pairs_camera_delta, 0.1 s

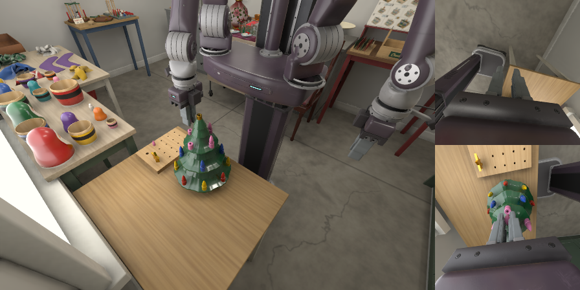R -94 -84 641, -2 72 70, 63 -53 56, 12. L 377 17 528, -2 70 71, -57 58 -59, 22. Base. Camera 1429, 1 -71 -70

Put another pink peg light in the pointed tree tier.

R: position x=+0 y=+1 z=+2 grip=-2 | L: position x=+0 y=+0 z=+0 | base forward=+0 left=+0 turn_left=+0.0
